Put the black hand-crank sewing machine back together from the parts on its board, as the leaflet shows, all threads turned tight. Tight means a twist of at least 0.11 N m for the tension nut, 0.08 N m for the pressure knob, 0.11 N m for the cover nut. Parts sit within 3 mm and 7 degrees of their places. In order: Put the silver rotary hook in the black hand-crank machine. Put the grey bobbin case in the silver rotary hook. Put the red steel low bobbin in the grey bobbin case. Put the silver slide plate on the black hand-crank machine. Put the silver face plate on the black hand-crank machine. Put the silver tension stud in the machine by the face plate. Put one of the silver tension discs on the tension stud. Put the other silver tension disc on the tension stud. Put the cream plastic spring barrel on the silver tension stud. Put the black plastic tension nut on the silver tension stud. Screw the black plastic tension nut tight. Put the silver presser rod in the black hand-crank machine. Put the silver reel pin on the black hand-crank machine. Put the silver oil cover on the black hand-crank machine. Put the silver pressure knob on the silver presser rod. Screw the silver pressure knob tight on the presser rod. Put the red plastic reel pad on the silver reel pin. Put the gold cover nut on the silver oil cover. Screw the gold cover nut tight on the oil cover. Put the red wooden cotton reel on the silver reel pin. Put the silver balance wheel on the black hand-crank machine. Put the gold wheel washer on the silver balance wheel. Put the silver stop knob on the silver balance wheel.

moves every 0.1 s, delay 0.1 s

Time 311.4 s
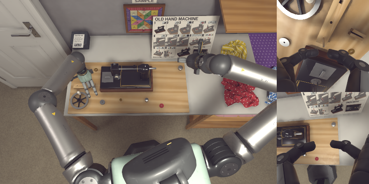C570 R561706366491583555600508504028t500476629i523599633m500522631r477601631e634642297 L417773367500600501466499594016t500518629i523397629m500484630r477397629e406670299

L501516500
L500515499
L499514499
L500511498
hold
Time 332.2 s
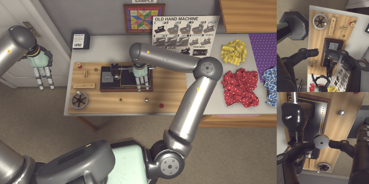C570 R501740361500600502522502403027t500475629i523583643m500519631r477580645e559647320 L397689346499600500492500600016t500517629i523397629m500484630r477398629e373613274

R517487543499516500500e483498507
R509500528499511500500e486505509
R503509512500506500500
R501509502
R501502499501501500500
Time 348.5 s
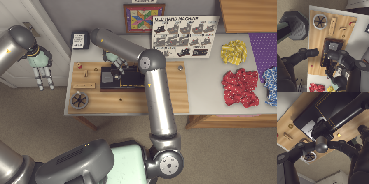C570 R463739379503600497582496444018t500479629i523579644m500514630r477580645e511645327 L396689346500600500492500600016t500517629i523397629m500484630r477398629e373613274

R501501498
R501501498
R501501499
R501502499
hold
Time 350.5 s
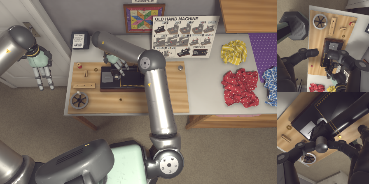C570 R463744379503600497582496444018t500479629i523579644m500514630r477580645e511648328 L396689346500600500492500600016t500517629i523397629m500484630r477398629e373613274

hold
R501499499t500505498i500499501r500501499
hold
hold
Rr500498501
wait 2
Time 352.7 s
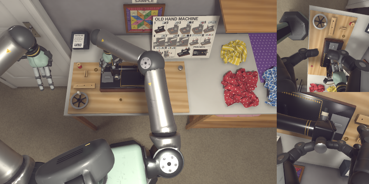C570 R462744380503600497403503477018t500478629i523578645m500513630r477578645e510652330 L396689347500600500492500600016t500517629i523397629m500484630r477398629e373613274

R501500499501550499500e495503500
R501500499501550499500e496503500
R501499499502550499500e496503501
R502499499502551499500e497503501
R502499499502552499500e496503501
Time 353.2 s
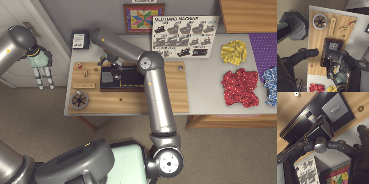C570 R462744381503600497425504566018t500478629i523578645m500513630r477578645e510653330 L396689347499600500492500600016t500517629i523397629m500484630r477398629e373613274

R502499498502550499500e495502501
R501499498502547499500
R501499498501529499500
R501499498500511500500
Rm500492496
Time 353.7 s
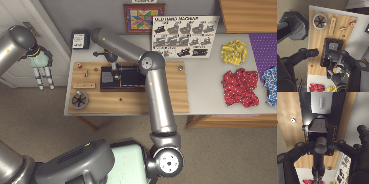C570 R463744381503600497488503599018t500478629i523578645m500513630r477578645e511654330 L397689347499600500492500600016t500517629i523397629m500484630r477398629e373613274

Rm500493496
Rt500504498m500494497
R500500498500496500500t500501499m500498499
R500500498500492500500t500499500m500499500
R500499498499484500500m500501500
R499499499499475500500t500499500e491496497
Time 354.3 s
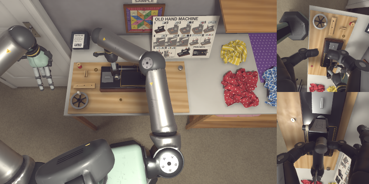C570 R462744381503600497483503598020t500477629i523578645m500514630r477578645e511654330 L396689346500600500492500600016t500517629i523397629m500484630r477398629e373613274

R499500498499463501500t500498500m500501500
R499499498499451501500t500497500m500503500
R500499498499446501500t500495500m500504500
R500499498498446501500
R501499498498445501500t500499500i500507497m500503500r500507496e495497498
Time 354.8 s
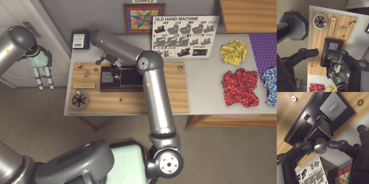C570 R462744380504600497421504561026t500474629i523578645m500517630r477578645e509650328 L396689346500600500492500600016t500517629i523397629m500484630r477398629e373613274

R500499497498446502500t500502500i500514492m500503500r500514492e498501500
R501500497498445502500t500504500i500514492r500518489e499501500
R502499497499446501500t500504500i500513491r500515490e498501500
R502499497499445501500i500511492r500511492e499501500
R501499497498445501500i500509494e498502500
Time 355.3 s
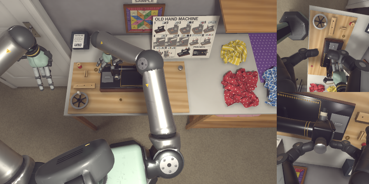C570 R462744380503600497407502464029t500475629i523592637m500521630r477595635e509648328 L396689346500600500492500600016t500517629i523397629m500484630r477398629e373613274

R501499498498445501500e498502500
R501499498498446501500t500502500i500503498r500501499e498502500
R502499498499445501500i500501499e500502501
R502499498499445501500t500502499e500503501
R503499498498445501500e499504501
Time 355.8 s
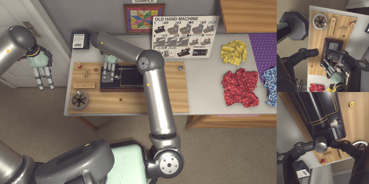C570 R462744379504600497482498402028t500476629i523602630m500521631r477601631e510647328 L396689347500600500492500600016t500517629i523397629m500484630r477398629e373613274

R503499498498445501500
R502499499498445502500e498500500
R502499499498449501500e500505501
R502499499499469501500
R501499499500488500500t500499500
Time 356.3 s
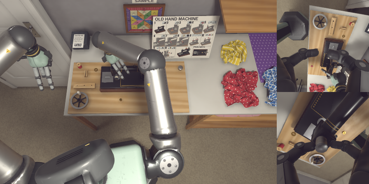C570 R463744379503600497574495433027t500477629i523599633m500521631r477601630e511647328 L396689346500600500492500600016t500517629i523397629m500484630r477398629e373613274

hold
hold
hold
Ri500504496r500501499
R502499499
Ri500503498
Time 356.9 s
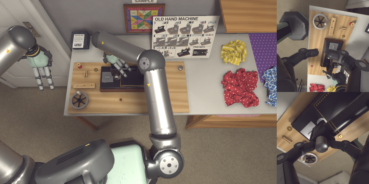C570 R463744379504600497580495441028t500476629i523599632m500521631r477602630e510647328 L396689346500600500492500600016t500517629i523397629m500484630r477398629e373613274

R502499499
Ri500504496
Ri500502498
hold
R501499499500502500500t500504500m500497500
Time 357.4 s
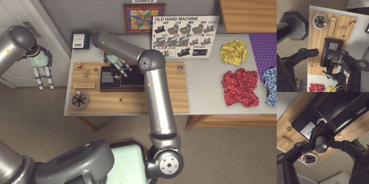C570 R463744379504600497580495441028t500476629i523602629m500521631r477602629e511647328 L396689346500600500492500600016t500517629i523397629m500484630r477398629e373613274

R500499499500505500500t500505500m500495500
R500500499500508500500t500500501
R501500498501511500500t500499500m500495500
R501499498501518500500m500495500
R501499498501526500500m500495500
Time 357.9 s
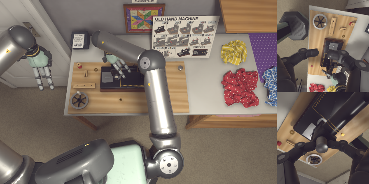C570 R463744379504600497571496429021t500477629i523602629m500516631r477602629e511648328 L396689346500600500492500600016t500517629i523397629m500484630r477398629e373613274

R500499498501535499500t500502499m500499499
R500500498501545499500t500505498i500497502m500496497r500498502
R499500499502550499500t500507497i500494505m500492495r500494505e497507502
R499500498502553499500t500507497i500494505m500491495e495502500
R499499498502552499500t500507497i500494505m500490495r500494505e494501500
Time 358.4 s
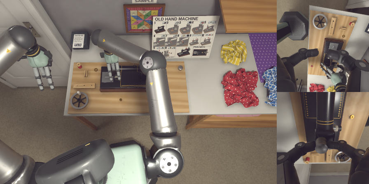C570 R462744379503600497500497400018t500479628i523599632m500514630r477599632e512652330 L396689347500600500492500600016t500517629i523397629m500484630r477398629e373613274

R499499499501552499500i500494505r500494505e494503500
R499499499501553499500i500493505r500493505e494503500
R499499499502552499500i500493504r500493505e495503500
R500499499502552499500i500493504m500491496e494503501
R500499499502552499500i500493504r500495503e494503501
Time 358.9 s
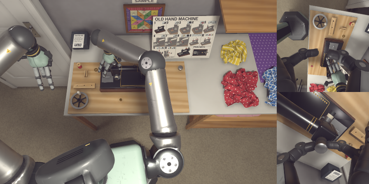C570 R462744379503600497417501444018t500479629i523589639m500514630r477590639e511652330 L396689347500600500492500600016t500517629i523397629m500484630r477398629e373613274

R500499500502553499500i500493504r500497502e494502500
R500499500502552499500i500493504e494503500
R500499500502552499500i500494503r500498501e494502500
R501499500501553499500e494504501
R501499500501552499500e495504501
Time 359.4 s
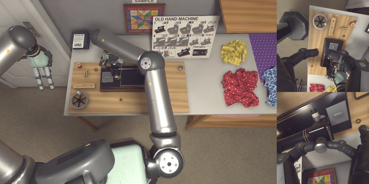C570 R462744380503600497407504538018t500478629i523580645m500514630r477586642e511652330 L397689346499600500492500600016t500517629i523397629m500484630r477398629e373613274

R501499499502553498500r500498501e495503500
R501499499502554498500e495503500
R501499499502553499500e497502500
R501499499501540499500
R501499499500519500500i500499500r500498501
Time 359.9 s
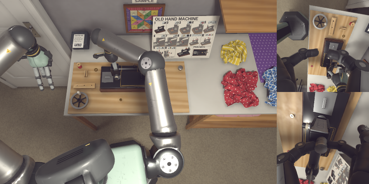C570 R462744381503600497479503598018t500478629i523578645m500514630r477584643e511653330 L397689346500600500492500600016t500517629i523397629m500484630r477398629e373613274

hold
hold
R500499499500496500500t500506497m500493497
R500499499500492500500t500502499m500497499
R500499498500484500500t500499500m500501500r500501500
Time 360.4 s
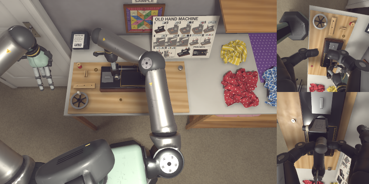C570 R462744381503600497486503599018t500478629i523577645m500514630r477582644e511654330 L396689346499600500492500600016t500517629i523397629m500484630r477398629e373613274

R499500498499474500500
R499500498499462501500t500499500m500501500
R500499498499451501500t500499500m500501500e491489495
R501499498498447501500t500497500m500503500
R501499498498446501500t500496500m500504500e493496497
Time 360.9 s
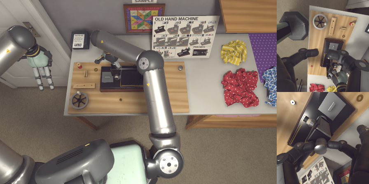C570 R462744380504600497428504569022t500476629i523577645m500516630r477583644e510650329 L396689346500600500492500600016t500517629i523397629m500484630r477398629e373613274

R500499498498445502500t500496500m500503500e497501500
R501499498498444501500i500502499r500501499e499504501
R501500497499445501500t500501500i500513493m500503500r500510493
R501500497499445501500t500503500i500517491e498500500
R502498497498445501500t500504500i500514492r500511493e498502500
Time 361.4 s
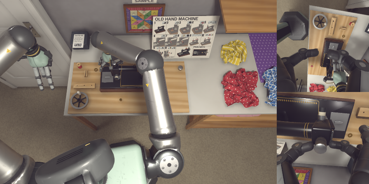C570 R462744380504600497404503473029t500473629i523584642m500520630r477587641e509648328 L396689347500600500492500600016t500517629i523397629m500484630r477398629e373613274

R502499497498446501500i500512491r500511491e499504501
R502499498498445501500i500509493r500509493e498502500
R502499498498446501500e500500499
R502499498498445502500i500504497e500503501
R503499498499446501500r500501499e500503501
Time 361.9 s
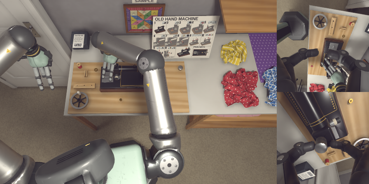C570 R462744379504600497472498404028t500476629i523601630m500521630r477601630e510647328 L396689347500600500492500600016t500517629i523397629m500484630r477398629e373613274

R503499499499445501500e499503501
R502499499498445501500e498502500
R502499499498445501500t500501499e497502500
R501499500499449501500e497502500
R501499499499468501500
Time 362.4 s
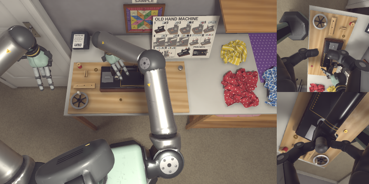C570 R463744379504600497568495426028t500476629i523602630m500521630r477602630e510648328 L396689346500600500492500600016t500517629i523397629m500484630r477398629e373613274

hold
R501500499500498500500
hold
hold
R501499498500504500500t500501500i500501499m500498500r500501499
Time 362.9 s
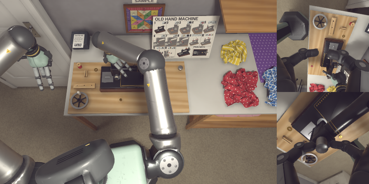C570 R463744379504600497580495441027t500477629i523602630m500521630r477602630e510647328 L396689346500600500492500600016t500517629i523397629m500484630r477398629e373613274

R501499498500507500500t500505500m500495500
R502499499501510500500
R501499499501514500500t500499500m500495500
R501499498501522500500m500495500
R501500497501531499500t500501499i500499500m500498499r500499501
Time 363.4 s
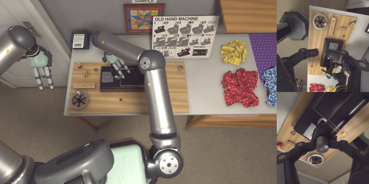C570 R463744379503600497567496426022t500478629i523603629m500517631r477603629e511648328 L396689346500600500492500600016t500517629i523397629m500484630r477398629e373613274

R501500498501540499500t500505498i500497503m500495497r500496504
R500499498501548499500t500507497i500494505m500492495r500494505e498509503
R500499498501551499500i500494505r500494505
R499499498502552499500t500507497i500494505m500491496r500494505e496502500
R499499498502553499500i500494505r500494505e494499499
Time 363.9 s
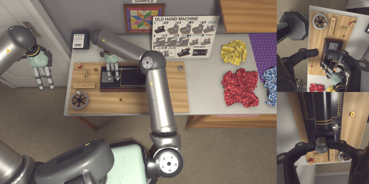C570 R462744379503600497491497400018t500479628i523597634m500514629r477597634e512653330 L396689347500600500492500600016t500517629i523397629m500484630r477398629e373613274

R499499498502553499500i500493505r500493505e494502500
R500499499502552499500t500507497i500493505r500494504e495505501
R500499499502552499500e494502500
R500499499502552499500i500495503r500496503e495502500
R500499499502553499500i500497502r500495503e494502500
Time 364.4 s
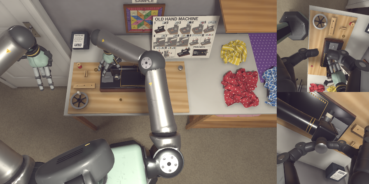C570 R462744380504600497412502452017t500479629i523589640m500514630r477589640e511652330 L396689347500600500492500600016t500517629i523397629m500484630r477398629e373613274

R500500500501553499500e494504500
R500500500502553499500i500498501r500499500e494505501
R500499500502553499500i500499500r500499500e495503500
R501500500502553499500r500498501e495502500
R501500499502552499500i500498501r500496502e496504501
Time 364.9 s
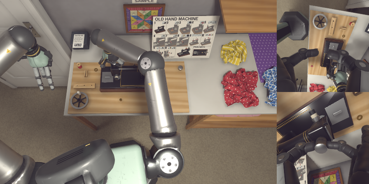C570 R462744380503600497412504548017t500479629i523585642m500514629r477585642e510653330 L397689346500600500492500600016t500517629i523397629m500484630r477398629e373613274

R501499499502552499500i500496502r500496502e496503501
R501500499501552499500e496504501
R501500499501549499500e496502500
R501499499501531499500i500497501m500492497r500498501
hold
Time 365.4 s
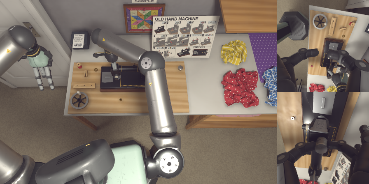C570 R462744381503600497485503599017t500479629i523581644m500514629r477581644e511653330 L397689346499600500492500600016t500517629i523397629m500484630r477398629e373613274

hold
R500500499500500500500t500508496i500498501
hold
R500499499500499500500t500506497m500494497
R500500499500496500500t500502499i500501500m500498499
R500500499500492500500t500499500m500500501
R500499499499484500500m500501500
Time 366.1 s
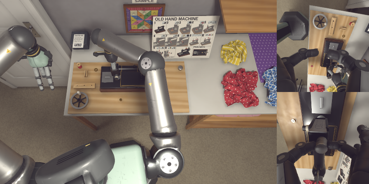C570 R462744381503600497485503599018t500479629i523579645m500514630r477579645e511653330 L396689346499600500492500600016t500517629i523397629m500484630r477398629e373613274

R499499499499475501500t500499500m500501500
R499500498499463501500t500499500m500501500
R500499498499451501500t500497500m500503500e492490495
R501499498498446501500t500496500m500504500
R501499498498446501500m500503500e497498498
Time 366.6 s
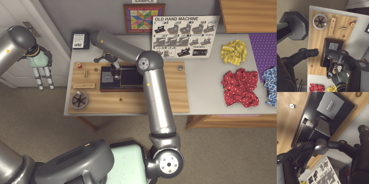C570 R461744380504600497435504576023t500476629i523579645m500516630r477579645e509650328 L396689346500600500492500600016t500517629i523397629m500484630r477398629e373613274

R501500497498446501500e499503501
R501499498498446501500t500501500i500510494m500502500r500511494e499502500
R501499497498446501500t500503500i500513492m500502500r500514492e498502500
R501499497498445502500i500514492m500502500r500514492e499502500
R502499497498444502500i500513491r500511492e499501500
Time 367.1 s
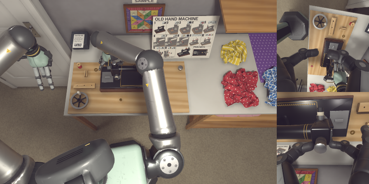C570 R462744380504600497401503485028t500474629i523586641m500520630r477587641e509648328 L396689347500600500492500600016t500517629i523397629m500484630r477398629e373613274

R502499497499446501500i500510492r500509493e498500500
R502499498499445501500t500501500i500505496r500507494e498501500
R502499498499446501500i500505496e498502501
R502499498498445501500e498501500
R502499498498445501500i500503497e497503501
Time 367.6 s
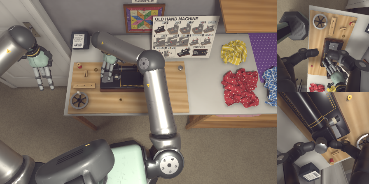C570 R462744379504600497462499407027t500476629i523598633m500521630r477600631e510647328 L396689346500600500492500600016t500517629i523397629m500484630r477398629e373613274

R502499499498445502500e499503501
R503499499498445502500i500501499e499503501
R503499500499446501500e498503501
R502499500499450501500i500502498
R501499499499467501500i500504496
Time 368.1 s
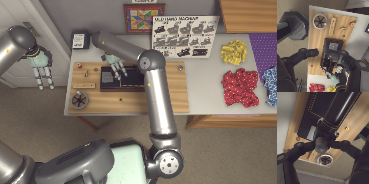C570 R463744379503600497560496420027t500476629i523599632m500521630r477601630e511648328 L396689346500600500492500600016t500517629i523397629m500484630r477398629e373613274

hold
Ri500502498r500501499
Ri500502498
Rt500502500i500504496m500499501
R501499499500503500500t500505500m500495501r500501499
R501499498501507500500m500495500
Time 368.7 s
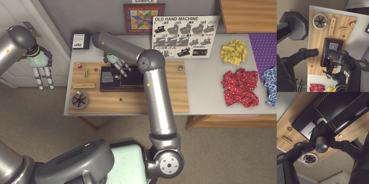C570 R463744379503600497580495440027t500476629i523597634m500521630r477602630e510646327 L396689346500600500492500600016t500517629i523397629m500484630r477398629e373613274

R501499498501510500500t500500499m500495500
R501499498500514500500t500499499m500494499
R501500498500522499500t500501499m500498499
R501499498501530499500t500504498i500503497m500495497r500497503
R500499498502541499500t500507497i500499500m500492495r500494505
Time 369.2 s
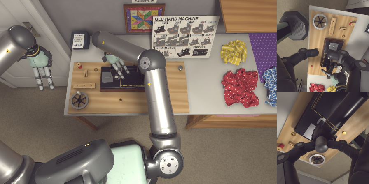C570 R463744379503600497564495423021t500477629i523598633m500515631r477603629e511648328 L396689346500600500492500600016t500517629i523397629m500484630r477398629e373613274

R500500499502549499500t500508497i500496503m500491495r500494505
R500499499502552499500t500508497i500496503m500491496r500494505e497510503
R500499498502552499500i500497502r500494505e495505501
R500499498501553499500i500498501r500493505e494503500
R500499498501553499500r500493505e494502500
